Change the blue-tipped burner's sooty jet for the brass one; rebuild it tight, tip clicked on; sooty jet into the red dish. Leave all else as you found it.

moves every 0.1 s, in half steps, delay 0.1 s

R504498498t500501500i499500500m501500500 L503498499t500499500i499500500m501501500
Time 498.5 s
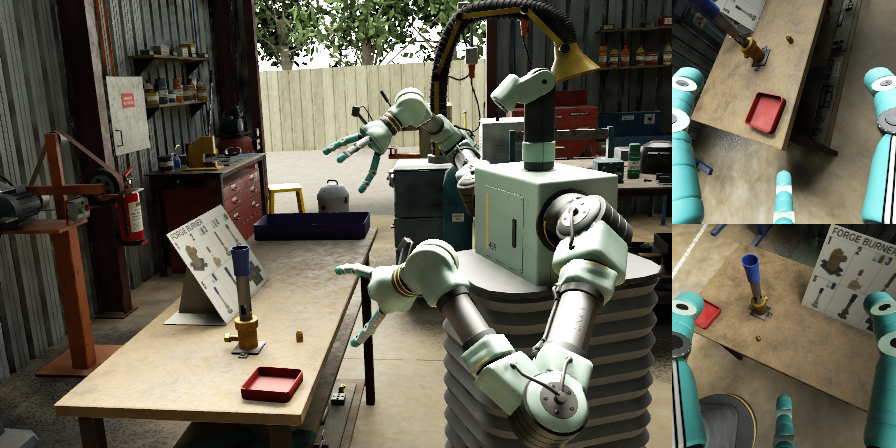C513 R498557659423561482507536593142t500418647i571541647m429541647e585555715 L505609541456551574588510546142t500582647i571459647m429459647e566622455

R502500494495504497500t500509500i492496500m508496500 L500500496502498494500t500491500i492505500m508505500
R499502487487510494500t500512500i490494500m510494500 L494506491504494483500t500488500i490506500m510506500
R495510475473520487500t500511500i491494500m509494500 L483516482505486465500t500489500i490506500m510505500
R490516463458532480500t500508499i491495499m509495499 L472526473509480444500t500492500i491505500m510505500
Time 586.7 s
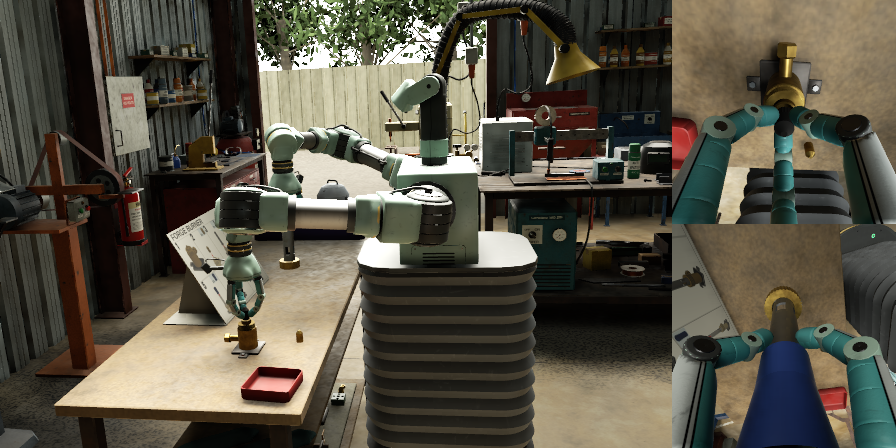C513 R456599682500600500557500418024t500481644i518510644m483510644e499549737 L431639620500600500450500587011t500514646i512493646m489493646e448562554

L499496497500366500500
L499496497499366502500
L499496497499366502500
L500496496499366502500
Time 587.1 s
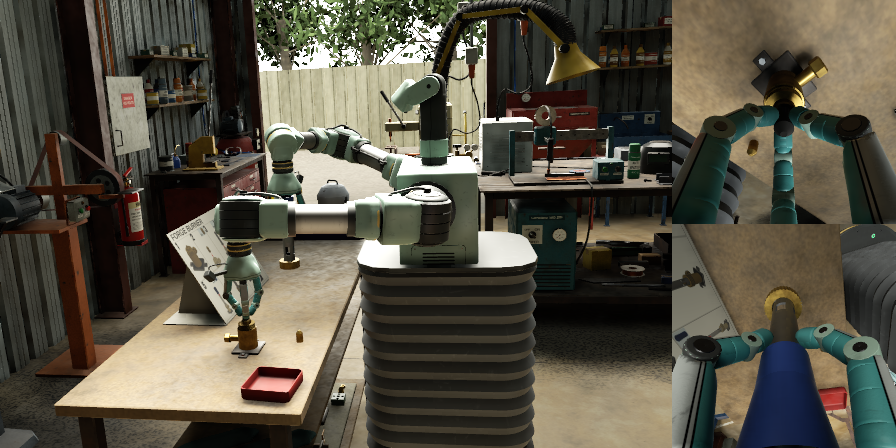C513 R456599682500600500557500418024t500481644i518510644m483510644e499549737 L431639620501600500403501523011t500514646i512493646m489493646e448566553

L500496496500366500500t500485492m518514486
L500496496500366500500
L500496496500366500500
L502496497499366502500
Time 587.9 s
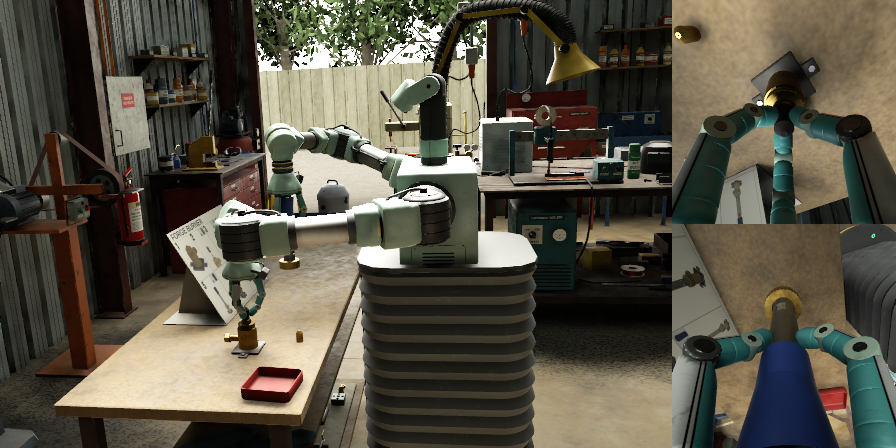C513 R456599682500600500557500418024t500481644i518510644m483510644e499549737 L431639620500600500485500401011t500514646i512493646m489493646e448576551

L502498497500374500500
L502498497500412500500
L502496497500456500500
hold
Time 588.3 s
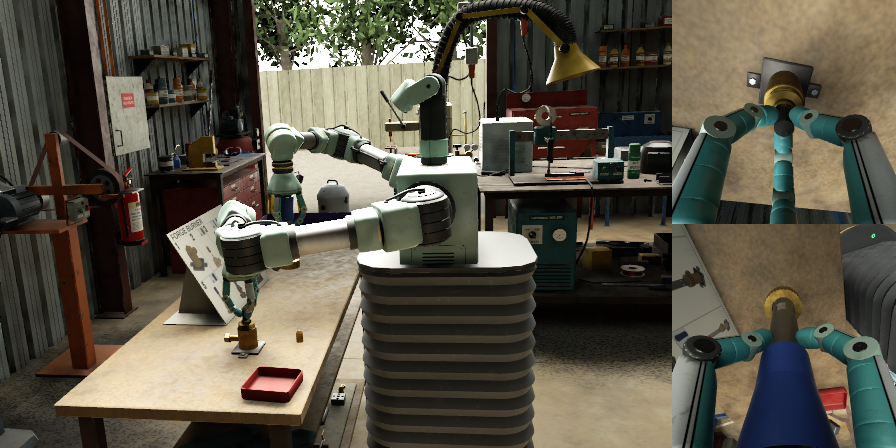C513 R456599682500600500557500418024t500481644i518510644m483510644e499549737 L431639620500600500556500417011t500514646i512493646m489493646e448582551

hold
Lt500487494i481508490m515513490
Lt500492496i488505494m509509494
L502496497500502500500t500497499i496502498m503503498
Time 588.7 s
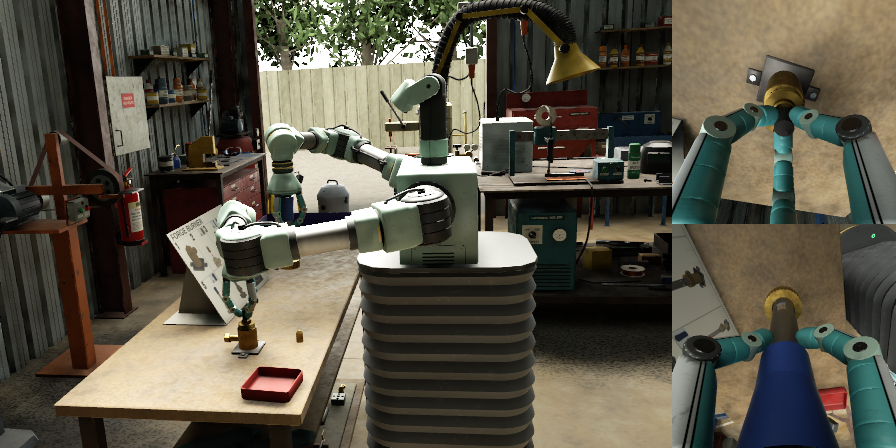C513 R456599682500600500557500418024t500481644i518510644m483510644e499549737 L431639620500600500561500421011t500514646i512493646m489493646e448582551

L502496497500506500500t500501500i501500500m500499500
L502496497500510500500t500502500i502499500m499499500
L502498497500522500500t500503499i502499499m498499499
L502498497502554501500t500503499i502499499m497499499
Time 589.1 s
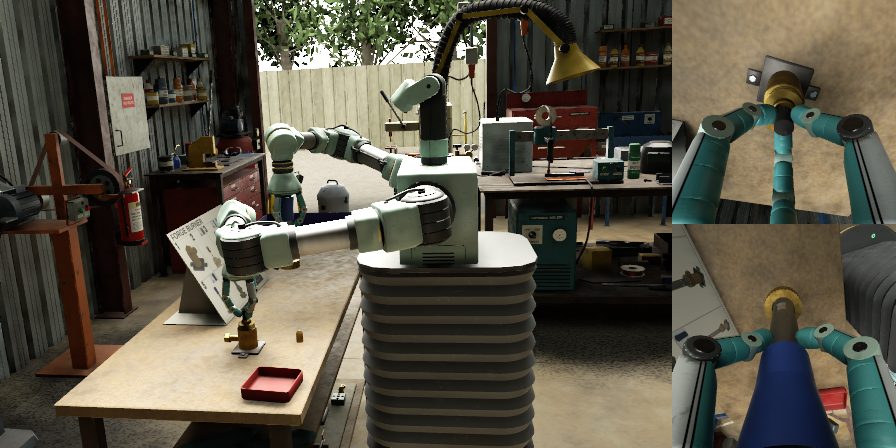C513 R456599682500600500557500418024t500481644i518510644m483510644e499549737 L431639620501600500559500419016t500516647i514492647m488492647e448581551

L504498498502590501500t500502500
L504496498502616501500i502499500m497499500
L504496498500624500500m498499501
L501496498500626500500
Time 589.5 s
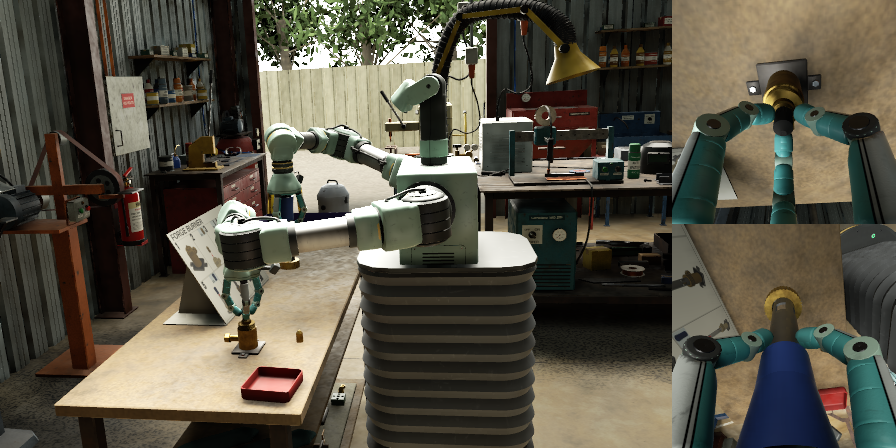C513 R456599682500600500557500418024t500481644i518510644m483510644e499549737 L431639620500600500516500401021t500519646i516491646m485491646e448578551

L501498498500626500500t500501500i501499500
L501498498502626501500m499500500
L504498498502626501500
L504496498502626501500
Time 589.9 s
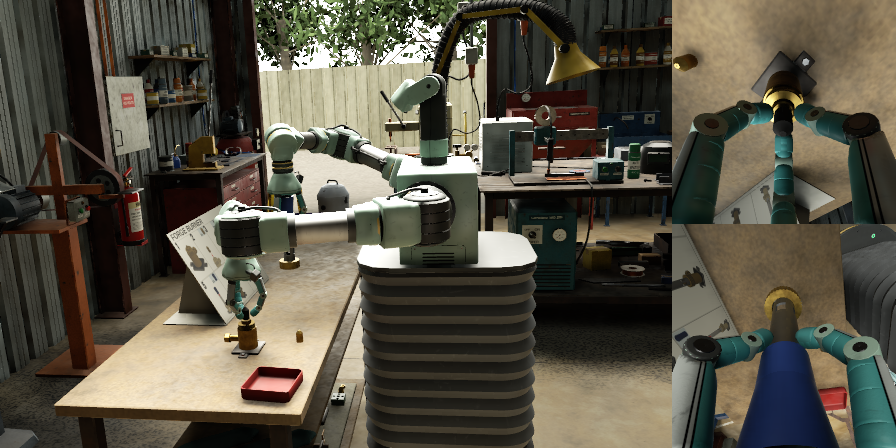C513 R456599682500600500557500418024t500481644i518510644m483510644e499549737 L431639620500600500442500418023t500520646i517490646m483490647e448573552

L504496498500626500500
L502496497500626500500
L502498497500626500500
L502496497502626501500
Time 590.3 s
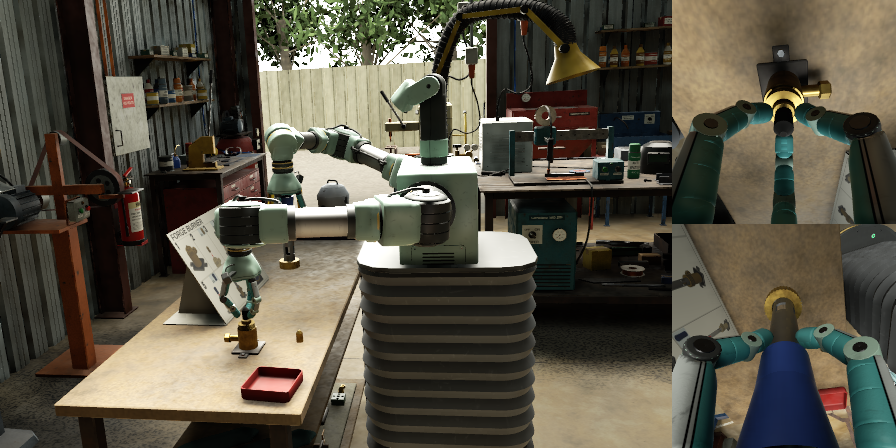C513 R456599682500600500557500418024t500481644i518510644m483510644e499549737 L431639620500600500402500482024t500520646i518490646m483490646e448568552

L504498498502620501500
L502496497500584500500
L504498498500542500500
L501496498
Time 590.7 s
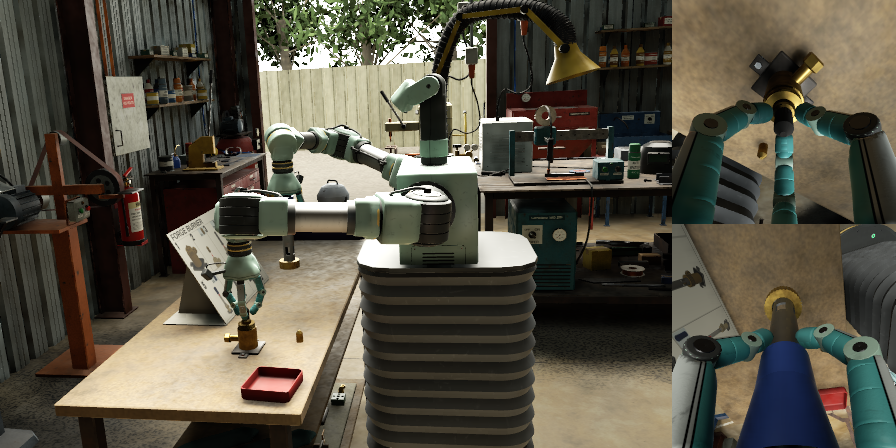C513 R456599682500600500557500418024t500481644i518510644m483510644e499549737 L431639620500600500414500551024t500520646i518490646m483490646e448564553

hold
hold
L502496497500498500500t500496500i497502500m503502500
L504498498500496500500i496502500m504502500
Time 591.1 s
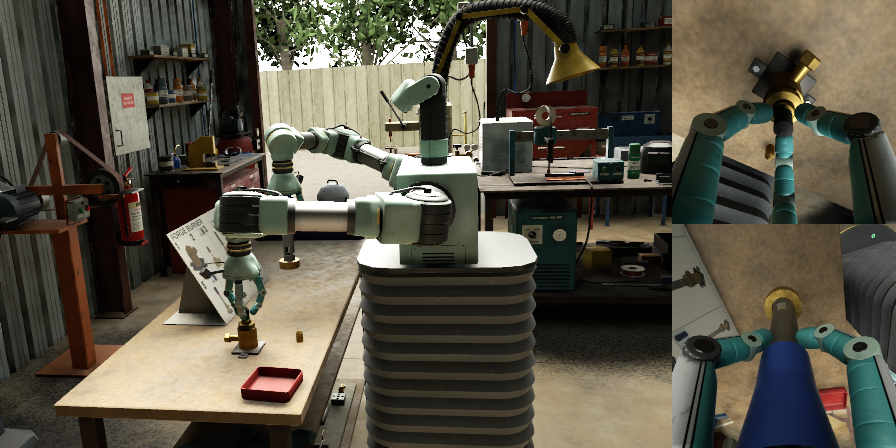C513 R456599682500600500557500418024t500481644i518510644m483510644e499549737 L431639620500600500417500555024t500520646i518490646m483490646e448564553

L504498498500494500500t500496500m504502500
Rt500530481i464480470m535478470 L504498498500492500500t500496500i496502500m504502500
L502496497500486500500t500496500i496502500m500499500
L502498497500474500500t500498500i496502500
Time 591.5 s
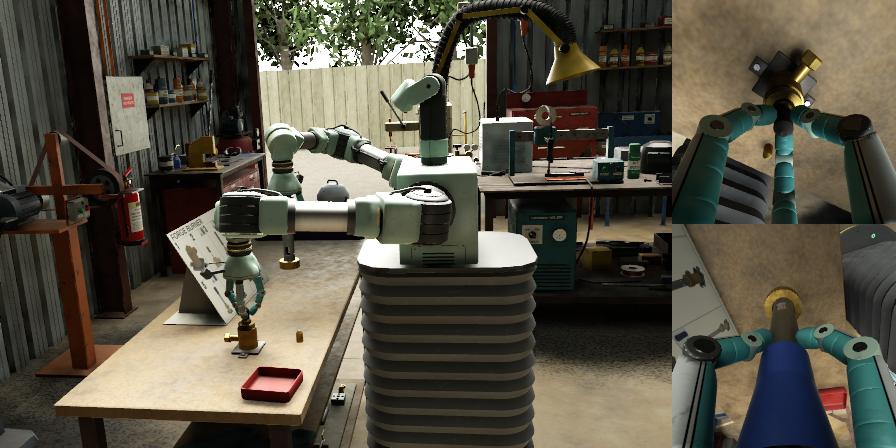C513 R456599682500600500557500418024t500481644i517511644m482510644e499549737 L431639620500600500415500552015t500515647i514492647m486492647e448564553

L502498497500442500500t500495497i493504496m508505496
L502498497500408500500t500491495i487507492m514509492
L502498497500384500500m513508493
L502496497500378500500t500490495i486507492m514508493e498530499
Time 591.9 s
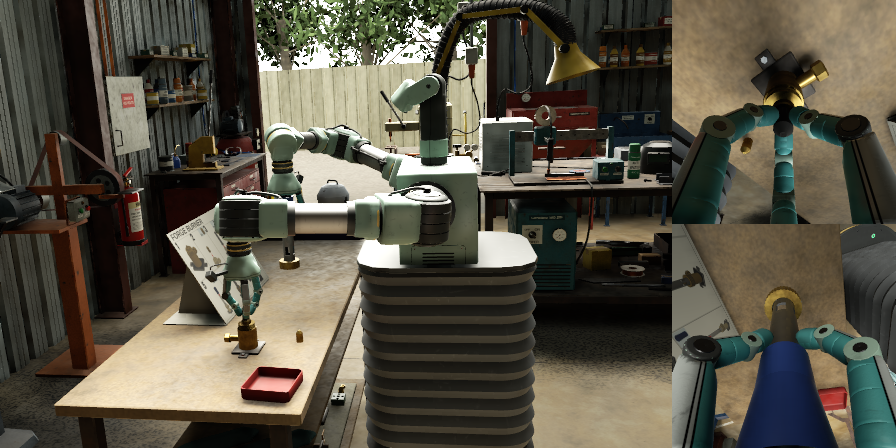C513 R456599682500600500557500418024t500481644i517511644m482510644e499549737 L431639620501600500401501515012t500514646i512493646m488492646e448566553

L502496497499376502500t500488494i485508490m515509491
L502496497499376502500t500487493i483509489m517510490
L502496497500376500500t500485492i481510487m519511488
L504496498500376500500
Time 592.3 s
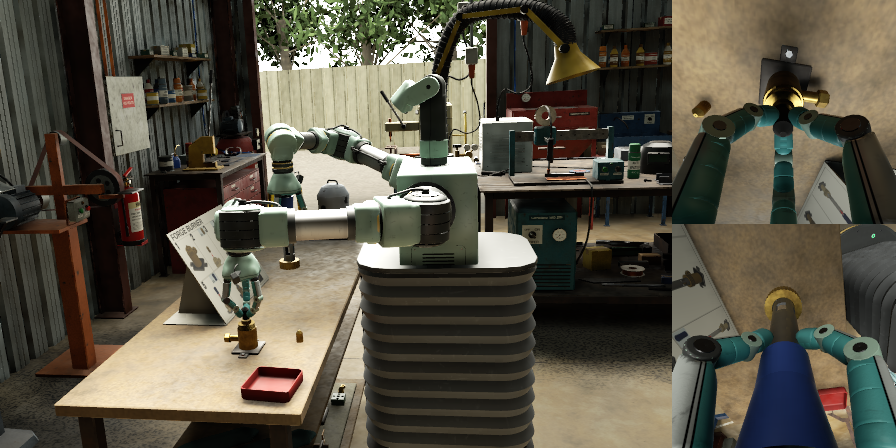C513 R456599682500600500557500418024t500481644i517511644m482510644e499549737 L431639620500600500418500442012t500513646i513493646m488493646e448570552

L504496498500376500500t500486492
L504496498500376500500
L504496498500376500500
Ri465479469m536480469 L504496498500374500500
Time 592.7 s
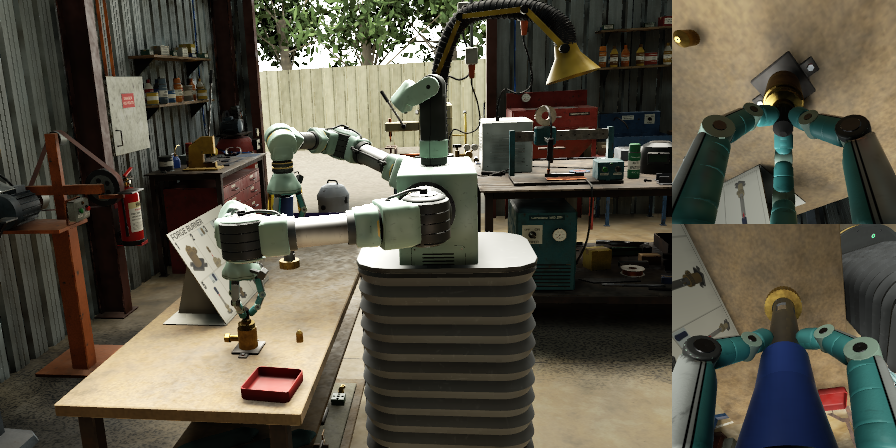C513 R456599682500600500557500418024t500481644i517511644m482510644e499549737 L431639620500600500481500402011t500513646i513494646m488493646e448575551

L502498497500374500500
L502498497500382500500
L501494498500420500500
L503490499500460500500
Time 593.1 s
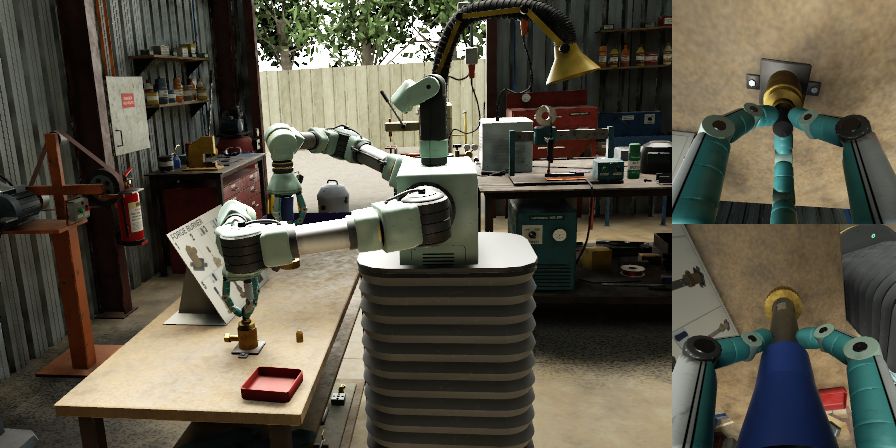C513 R456599682500600500557500418024t500481644i518510644m483510644e499549737 L431639620500600500553500415011t500513646i513493646m488493646e448581551

hold
Lt500491495i486507492m512507493
hold
L502496497
hold
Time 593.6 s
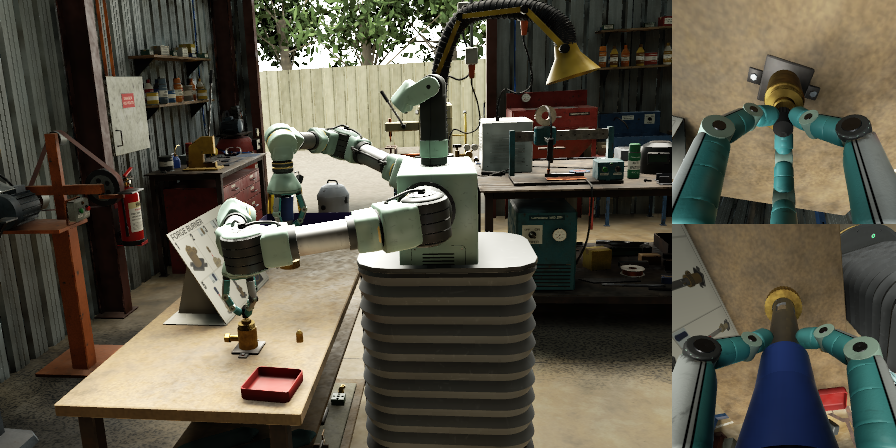C513 R456599682500600500557500418024t500481644i518510644m483510644e499549737 L431638620500600500561500421012t500514646i513494646m488493646e448581551

hold
L502492497
L503484495
L509478487
L516476472501502503500e502496478
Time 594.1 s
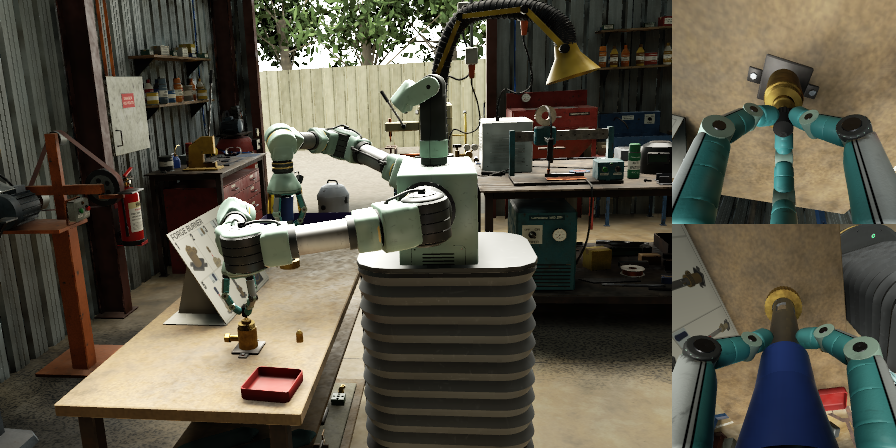C513 R456599682500600500557500418024t500481644i518510644m483510644e499549737 L431637619500600500561500421012t500514646i513494646m488493646e448581551

L526482445500504504500e509512449
L537492419500506507500e516522423
L547504397499508509500e526528400
L554514382501510510500e537528386
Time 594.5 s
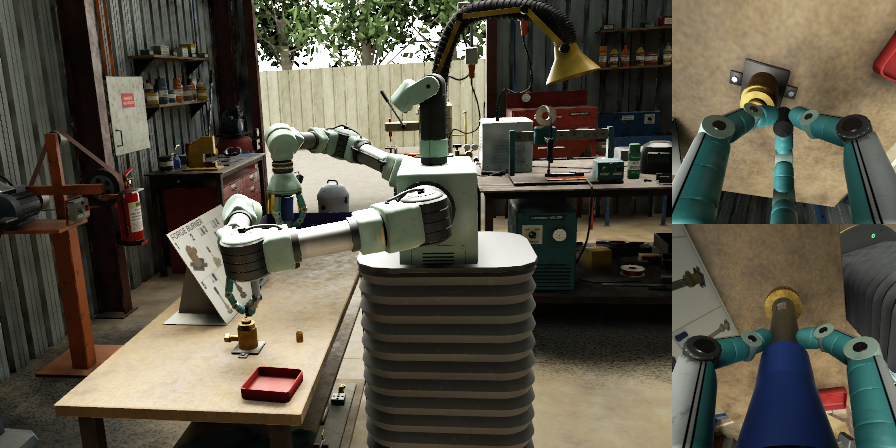C513 R456599682500600500557499418024t500481644i518510644m483510644e499549737 L436635610497600500559502419012t500514646i513494646m488493646e449581543

L558518376500510512500
L559522374500510512500i487508492
L560524377498510511500
L559526378499510509500t501490495m513506493
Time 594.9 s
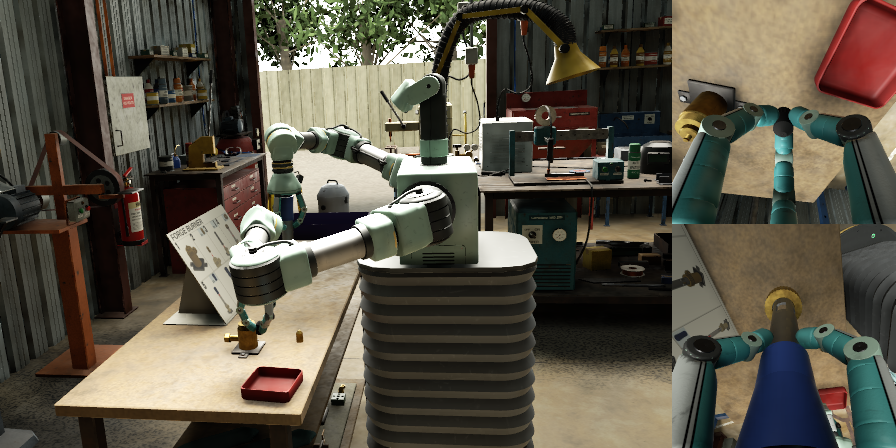C513 R456599682500600500557500418024t500481644i518510644m483510644e499549737 L445638588489599501553506416012t500514646i513494646m488493646e457585521

L554526385497510508500t501490495
L550522396497508508500
L538516422498506506500
L526510448500504504500
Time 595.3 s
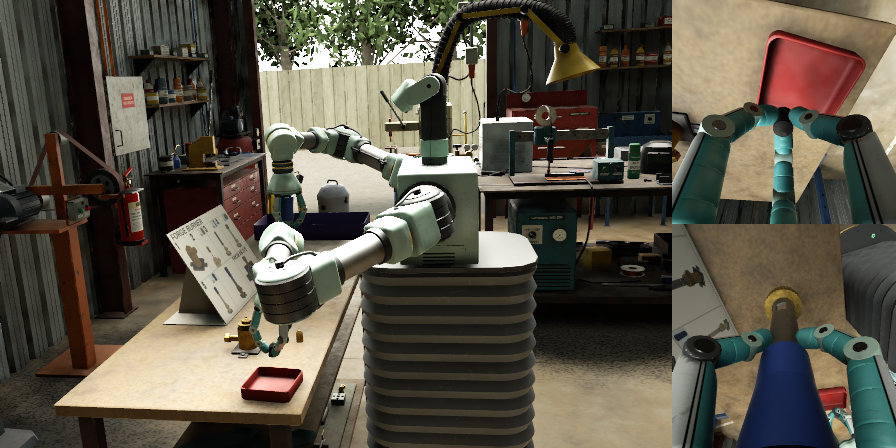C513 R456599682500600500557500418024t500481644i518510644m483510644e499549737 L454643568484599501548508413012t500514646i513494646m488493646e472587500

L514504474
hold
hold
hold
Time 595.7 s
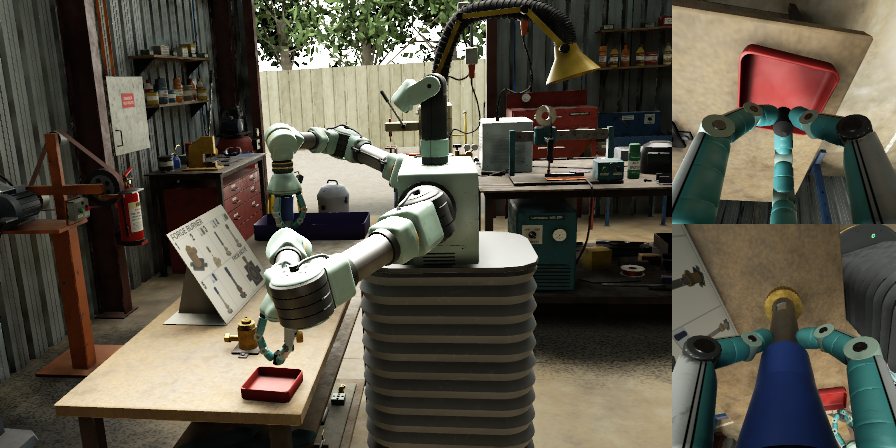C513 R456599682500600500557500418024t500481644i518510644m483510644e499549737 L457644563483599501547509412012t500514646i513494646m488493646e478587494

L503498499
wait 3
L502498501
Lt501490496i486507492m512507494
hold
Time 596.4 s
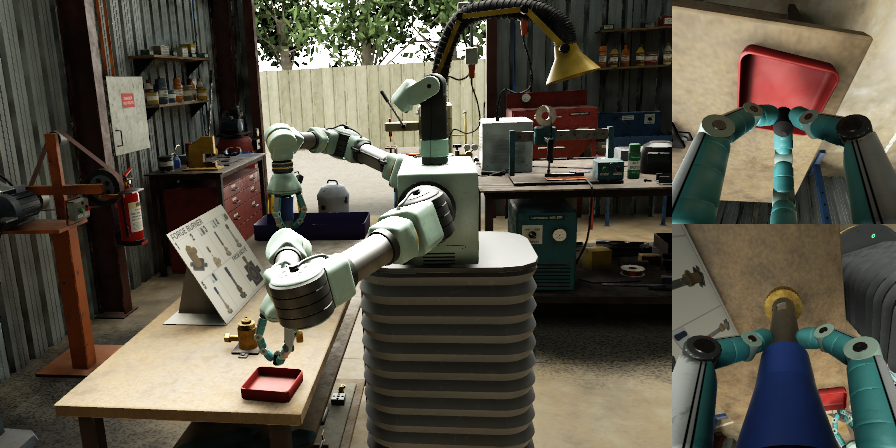C513 R456599682500600500557500418024t500481644i518510644m483510644e499549737 L457644563483599501547509412012t500514646i513494646m488493646e478587494

hold
Lt501490495m512507493
hold
L502502501
L497512501
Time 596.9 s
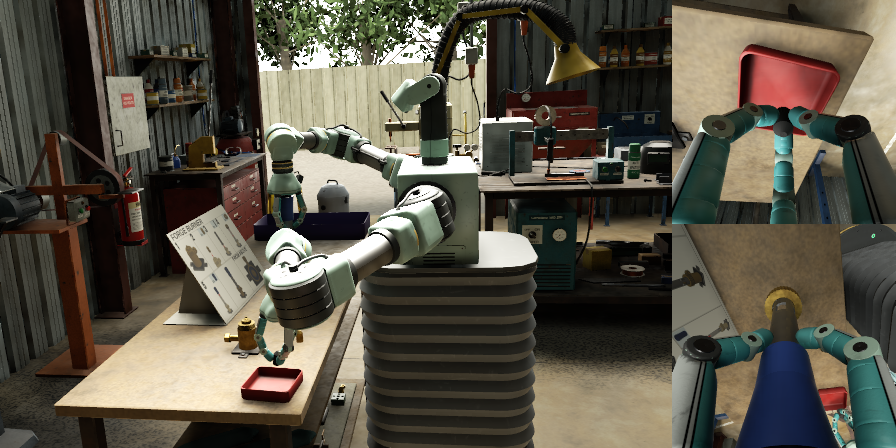C513 R456599682500600500557500418024t500481644i518510644m483510644e499549737 L457645563483599501547509412012t500514646i513494646m488493646e478587494

L492528502
L486542503t501490495i485508491
L483550504t501490495
L485550502t501490495
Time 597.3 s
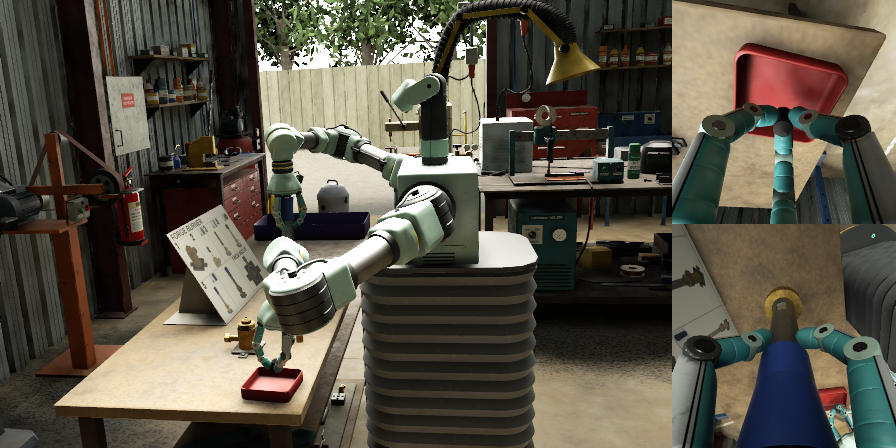C513 R456599682500600500557500418024t500481644i518510644m483510644e499549737 L455650564483599501547508412012t500514646i513494646m488493646e478590494

L490540501t501490495
L496526500t501490495
L498514499t501490495
Lt501490495
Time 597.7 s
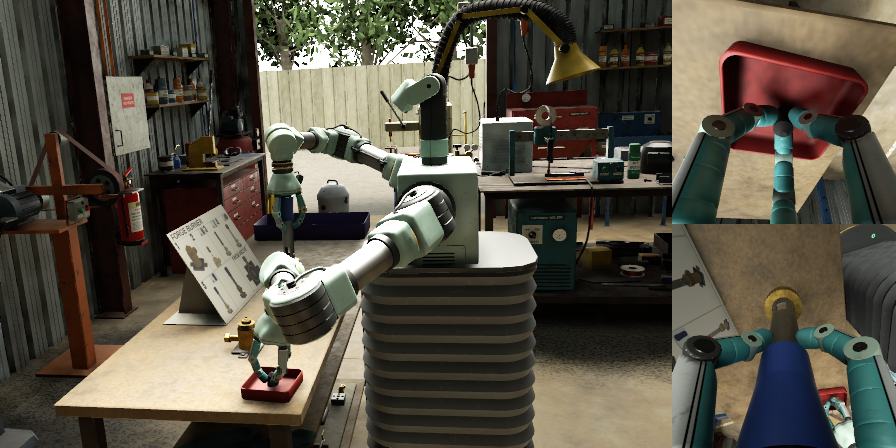C513 R456599682500600500557500418024t500481644i518510644m483510644e499549737 L452657564483599501547508412012t500514646i513494646m488493646e478594495

Lt501490495m511507494
Lt501490495
Lt501490495
Lt501490495i485509491
